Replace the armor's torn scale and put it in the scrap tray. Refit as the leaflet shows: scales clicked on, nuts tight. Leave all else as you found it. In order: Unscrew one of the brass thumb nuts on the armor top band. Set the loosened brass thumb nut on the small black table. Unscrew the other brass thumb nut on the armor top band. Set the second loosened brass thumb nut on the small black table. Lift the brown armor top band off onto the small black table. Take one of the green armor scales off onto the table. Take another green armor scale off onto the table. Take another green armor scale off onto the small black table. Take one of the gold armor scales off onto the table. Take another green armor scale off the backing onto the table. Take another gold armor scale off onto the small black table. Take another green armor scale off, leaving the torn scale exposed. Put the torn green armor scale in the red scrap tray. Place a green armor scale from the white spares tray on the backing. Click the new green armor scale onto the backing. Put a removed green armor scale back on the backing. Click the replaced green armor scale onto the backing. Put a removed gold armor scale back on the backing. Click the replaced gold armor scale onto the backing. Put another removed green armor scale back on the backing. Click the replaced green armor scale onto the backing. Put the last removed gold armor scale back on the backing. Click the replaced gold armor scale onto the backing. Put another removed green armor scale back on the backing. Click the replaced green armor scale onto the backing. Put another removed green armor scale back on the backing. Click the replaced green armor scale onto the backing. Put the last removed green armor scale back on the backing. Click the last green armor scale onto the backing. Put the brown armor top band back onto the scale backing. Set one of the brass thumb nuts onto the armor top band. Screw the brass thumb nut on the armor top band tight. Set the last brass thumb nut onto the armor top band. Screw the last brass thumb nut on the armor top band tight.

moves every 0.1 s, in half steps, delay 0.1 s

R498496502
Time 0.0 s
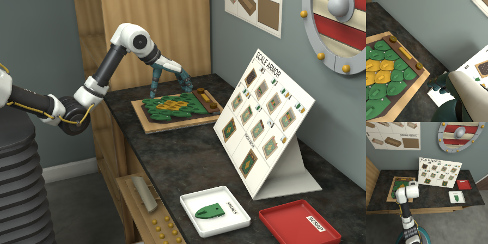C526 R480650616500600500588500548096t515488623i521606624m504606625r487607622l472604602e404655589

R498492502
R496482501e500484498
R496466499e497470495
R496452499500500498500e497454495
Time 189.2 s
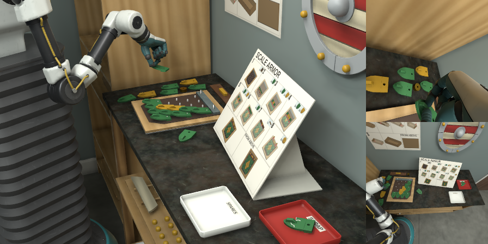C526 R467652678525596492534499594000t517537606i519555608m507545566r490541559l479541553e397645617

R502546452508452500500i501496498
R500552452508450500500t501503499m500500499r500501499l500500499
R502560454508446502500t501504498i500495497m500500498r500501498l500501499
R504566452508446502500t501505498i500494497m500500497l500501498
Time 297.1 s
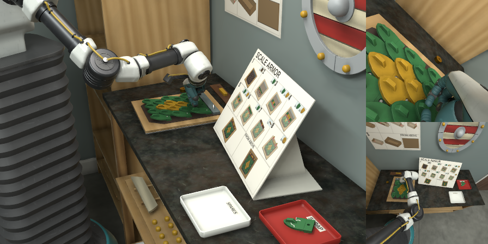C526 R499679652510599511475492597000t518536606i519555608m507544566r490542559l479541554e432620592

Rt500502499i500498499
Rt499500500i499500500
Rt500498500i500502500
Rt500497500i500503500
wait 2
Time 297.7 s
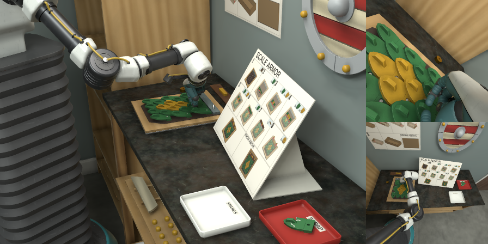C526 R499679652510599511475492597002t517534606i519558608m507544566r490542559l479541554e432620592

R498492502
R498484502
R500480500494500494500t500501500i500502500m500500502r500499502l500499501
R508480498484500488500m500499505r500500502
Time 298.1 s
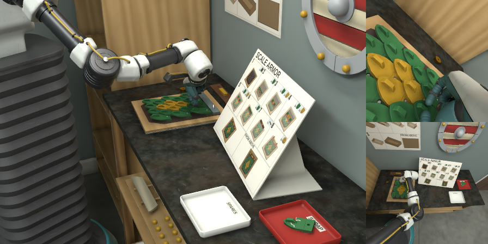C526 R499678652510599511475492597003t517533606i519558608m507544566r490542559l479541554e432619591

R518484496478500482500m500500505r500500502l500499502
R532490494474502478500m499500505r500500502
R536500492472502478500l500500502
R536506492472502478500m500500502r500500502
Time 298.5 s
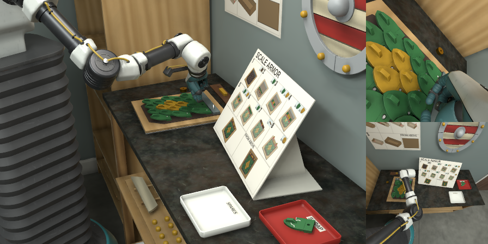C526 R505676650524597492476513596003t518534606i519560608m506544573r490542562l478540556e432622595

R526512496478502484500r500500502l500500502
R512516498488502490500m500500501
R500516500r500500502l500500502
R498514498r500499501
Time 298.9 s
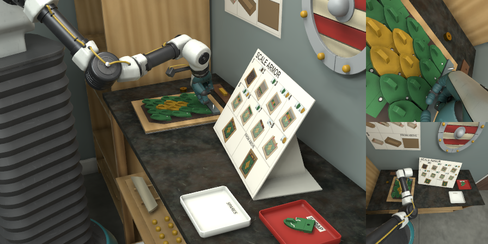C526 R509679649532593483479525595003t518534606i519560608m506544574r490542564l478540558e431625601

R496512500l501500501
R496514498i499500501r500499501
R496518498l501499501
R498518498
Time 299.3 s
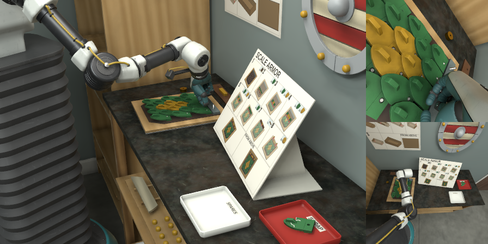C526 R509680649532593484479524595002t518534606i519558606m506544574r490540566l479540559e430625601

R498518496
Ri499503503
R498510494496500502500i499504503
R498498494i499505504
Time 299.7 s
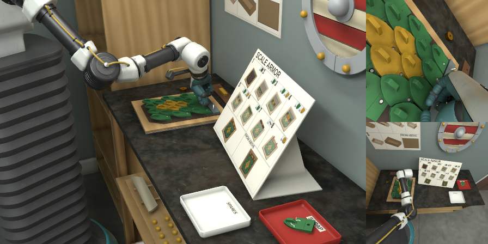C526 R509680649532593484479523595001t518534606i519558606m506544574r490540566l479539560e431625602

R498484496
R498466498
R496460502
R496474502i500499499
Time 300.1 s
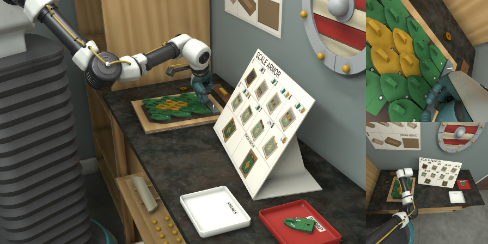C526 R509676649531593483478525595003t517534606i518562610m506544574r490540566l479539560e431624600

Ri500498498
hold
hold
R498482500
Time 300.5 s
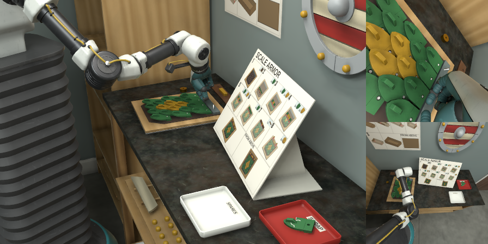C526 R509675649531593483479525594003t518534606i518560608m506544574r490540566l479539560e431624599

R498466500
R498454500
R496454500
R496466502
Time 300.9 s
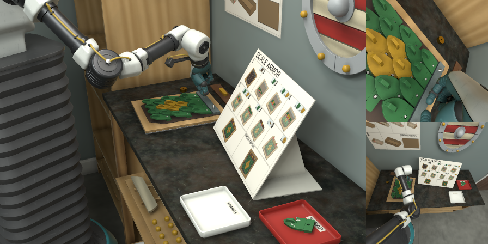C526 R509668649532593483479525594003t518534606i518560608m506544574r490540566l479539560e433622597

hold
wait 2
Rt500499501i500501502m500500501
Rt500493508i498510511m499501512
Rt500475518i500526518m499514535
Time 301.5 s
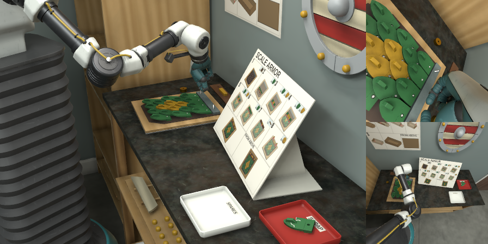C526 R509666649531593483478525594003t518534606i518561608m506544574r490540566l479539560e433620596

Rt500462516i504538513m498537546
Rt500466509i503533504m500557537
Rt498477500i503519499m501544517
Rt498489498i504507499m502528503
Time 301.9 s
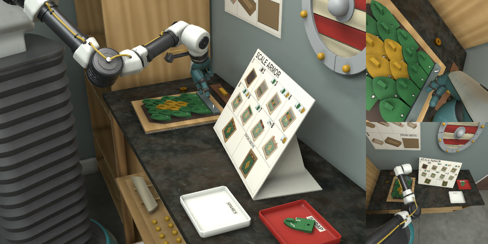C526 R509666649531593483479525594074t518499625i520599626m504577622r490540566l479539560e433620596

Rm501512500
hold
Rm500503500
R500494504500504500500t499511501i500491501m500493499
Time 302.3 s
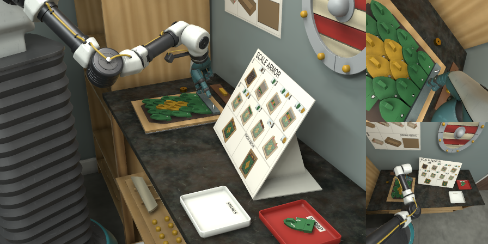C526 R509666649531593483478525594096t516488623i524605624m506606626r490540566l479539560e433620596

R506488516502516502500t499516501i500486501m500488499
R514484532504532506500i500487501m500489500
R522490550508552510500t500511500i500489500m500487500
R528500562510564512500t500513500i500489500m500488500
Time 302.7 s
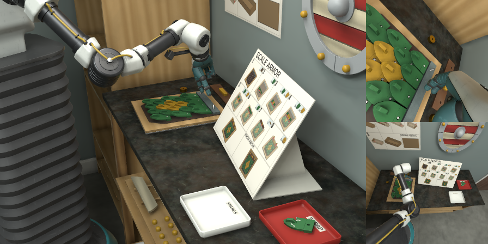C526 R511664651528594481489523597076t515502624i524592626m506596625r490540566l479539560e434621600

R530506566512570510500t500514500i500490500m500488500
R530508566514570508500t500512500i500489500m500488500
R528510564516570504500t500510500i500489500m500488500
R528510564516572504500t500509500i500488500m500488500
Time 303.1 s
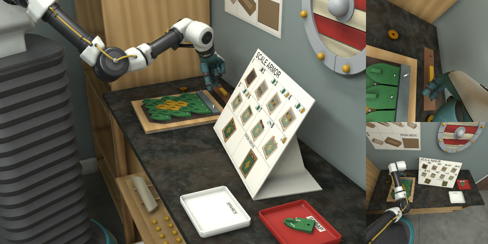C526 R516666664510597480532516593048t515517624i524580626m506581625r490540566l479539560e435625617

R528510564516570502500t500502500i500494500m500495500
R528510564516570500500t500503500i500496500m500495500
R526512562516570496500i500497500m500499500
R526516560516570496500t501506499i500495499m500497499r500500498l500500498
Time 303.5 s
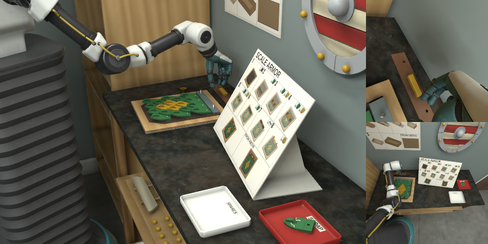C526 R523669679499600491577507563031t515524625i524569626m506570625r490540566l479539560e433626636

R522518554512560494500t501502499i500498499r499500500l500500499
R516518542510548494500t500501500i500501500m500499500
R508512524506528496500r500500501l500500501
Rt500499501
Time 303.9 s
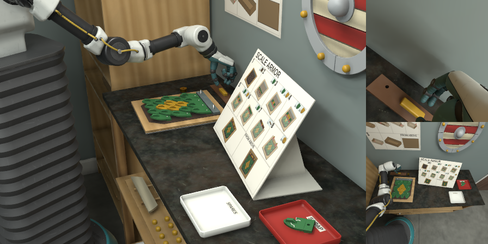C526 R527674690499600500596501529026t515526624i524567625m506568625r490540566l479539559e432623648

hold
hold
hold
hold
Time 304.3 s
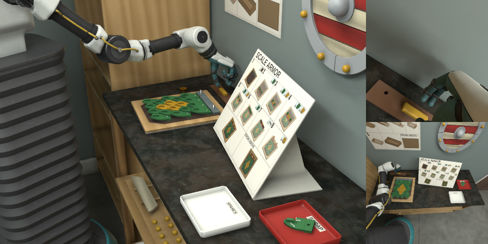C526 R528674690500600500596500528027t515526625i524568626m506568625r490540566l479539560e432623648

R496508500498500498500
R494520500
R494530500
R496528500
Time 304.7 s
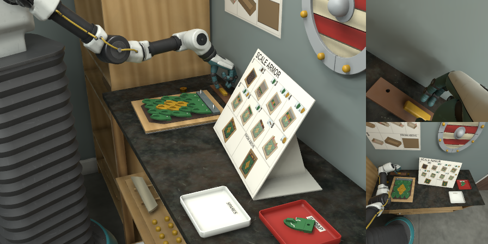C526 R527677690500600499596500528027t515526625i524568626m506568625r490540566l479539560e432623648

R498518500
R498506500
R498500500
hold
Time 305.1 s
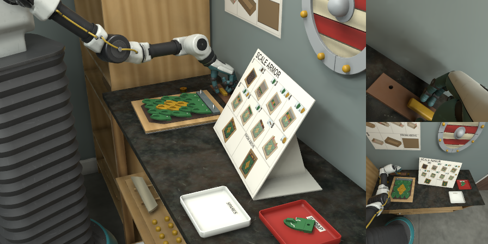C526 R527681690500600499596500528027t515526625i524568626m506568625r490540566l479539560e432622649

hold
Rt500506500i500494500m500496500
hold
Rt500506500i500494500m500495501
Rt500506499i500494499m500495500
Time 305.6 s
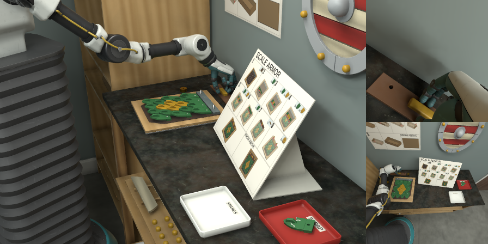C526 R528681690500600499596500528020t515530625i524563626m506565625r490540566l479539560e432622649

Rt500505500i500494500m500495500
Rt500501500i500499500m500494500
Rt500503499i499498499m500498499
Rt501511497i499495498m500496498r500500498l500500498
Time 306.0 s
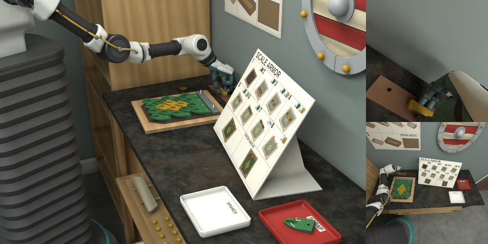C526 R528681690500600499596500528013t515532625i524560626m506561626r490540566l479539560e432622649

Rt502518494i499492497m500495496r500500497l501500497
Rt502519493i499492497m500493496
Ri498490497m500492497r500500497l501501497
R496494500t502517494m499491497r500500497
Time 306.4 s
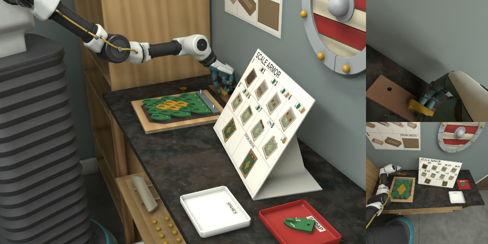C526 R528681690500600499596500528011t515534624i524560625m507561625r490540563l479539557e432622649

R496492500l500500498
R496490498r500500497l500500498
R498488498
R498482500r500501497l500501498
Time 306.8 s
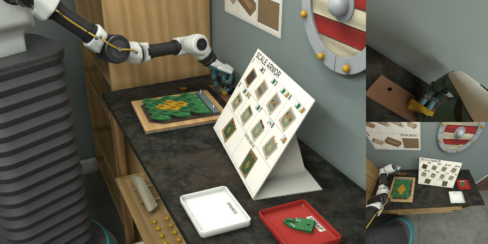C526 R527681690500600500596500528011t515534624i524560626m506560625r490540560l479539555e432623649

R498474500
R496466500
R496464498r499501498l500501498
R496464500
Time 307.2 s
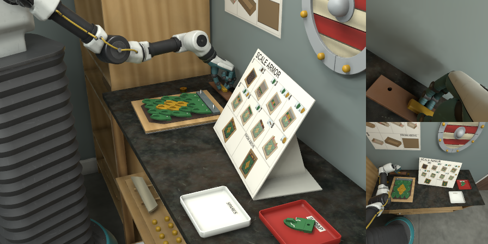C526 R527676690500600500596500528011t515534624i524560626m506560625r490541558l479540552e431623648

R496468500
R496480500r500502499
hold
hold
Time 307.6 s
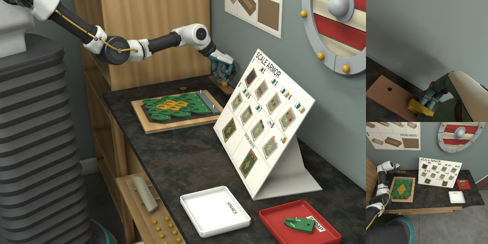C526 R527671690500600499596500528011t515534624i524560626m506560625r490542556l478541551e431623648

R484486478
R470476454502502498500
R454474426
R444478412502502498500
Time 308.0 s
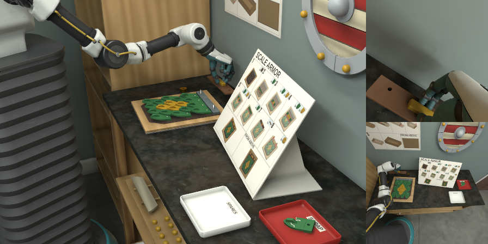C526 R525669686501600500596499527011t515534624i524560626m506560625r490543556l478541551e429627642

R440484404502502498500
R442488408502502498500
R454498430
R466510456
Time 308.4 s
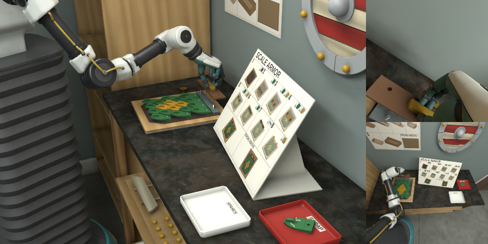C526 R514666667503600501597497526011t515534624i524560626m506560625r490543556l478541551e422635618

R482512478500500500500
R494508494
hold
hold
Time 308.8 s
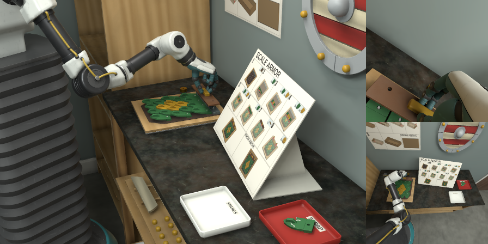C526 R510669661503600501597496526011t515534624i524560626m506560625r490543556l478541551e419636610

R498498500
hold
hold
R498498498498502506500
R500498498498500510500
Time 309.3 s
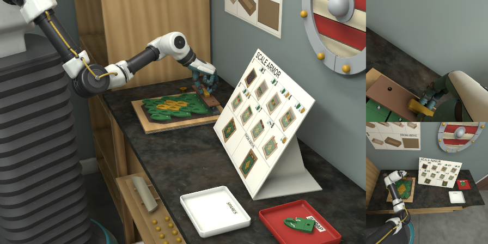C526 R510669661503600501597497526011t515534624i524560626m506560625r490543556l478541551e419636610

R500496498498500508500
hold
hold
hold
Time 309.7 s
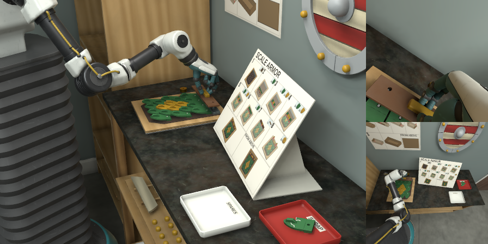C526 R510669660498600500597502525011t515534624i524560626m506560625r490543556l478541551e421635611

R496496502502500494500
R494496502502500488500
R494496502502500490500
hold
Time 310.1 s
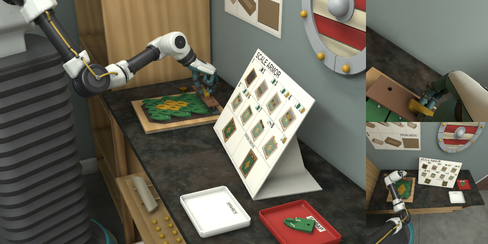C526 R510669661503600501597497525011t515534624i524560626m506560625r490543556l478541551e419636610

hold
hold
R498500500
R498502502
R498502502t501517494i498489496
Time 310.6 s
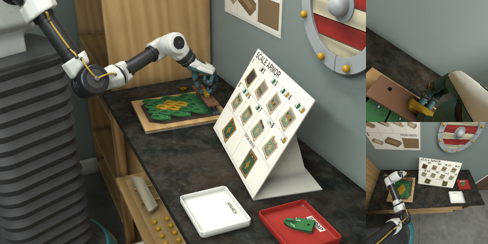C526 R510669661504600502597496525011t515534624i524560626m506560625r490543556l478541551e418636609

R498502502
R498504500
R498506500
hold
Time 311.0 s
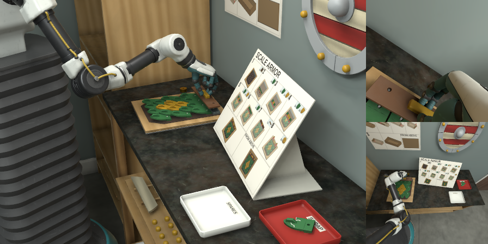C526 R510671661504600502597496525011t515534624i524559626m506560625r490543556l478541551e418636609

hold
hold
R498506502
R498514502
R498514500
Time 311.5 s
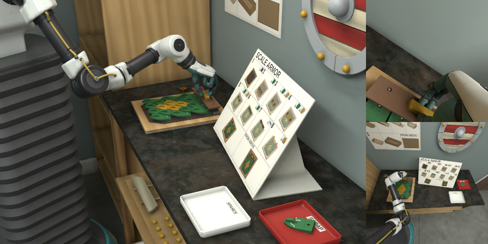C526 R510672661504600502597496525011t515534624i524559626m506560625r490543556l478541551e417637610

R498510500t501513496i499492497m500494497
R498504500t500504499i500497499m500498499
Rt500499500i500501500m500501500
Rt500497500i500504500m500503500
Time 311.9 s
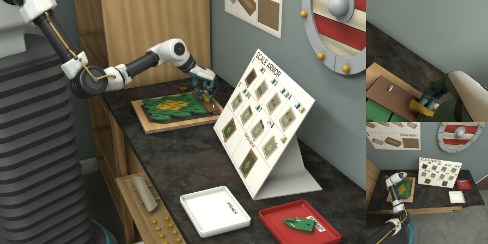C526 R510675661504600502597496525011t514533624i524559626m506560625r490543556l478541551e417637610

Rt500495500i499505500m500505500
Rt500492500i500509500m500508500r500498504l500500503
Rt501492500i500506500m500505500l500499503
Rt501493500i500503500r500498507l501498506
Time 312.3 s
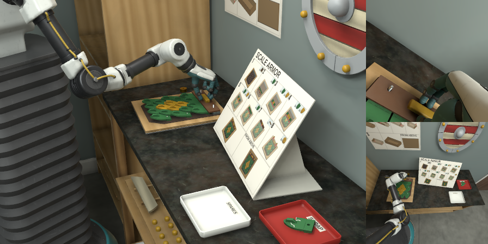C526 R510675661504600502597496525021t514529624i523565626m506566625r490543556l478541551e417637610

Rt501498500r500500504l500499504
Rt500502500r500500502l500500503
Rr500500502l500500502
Rr500500502
